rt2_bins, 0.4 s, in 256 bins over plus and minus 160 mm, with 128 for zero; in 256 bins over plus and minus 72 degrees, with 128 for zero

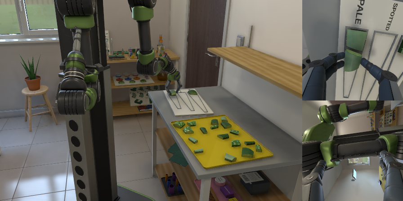R 116 -263 1324, -57 81 14, -12 9 -99, 126, tips 0 -75 146, 12 74 147, -12 74 147. L 62 667 854, 0 0 -100, 77 64 0, 34, tips 0 26 145, 12 -25 146, -12 -26 146. Base. Camera 784 -940 1530, -45 80 -39, 87 49 0

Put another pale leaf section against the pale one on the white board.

0 128 128 128 128 128 128 0 128 128 128 128 128 128 128 128 128 126 130 112 128 128 131 215 128 128 128 128 128 128 128 128 128 128 128 128
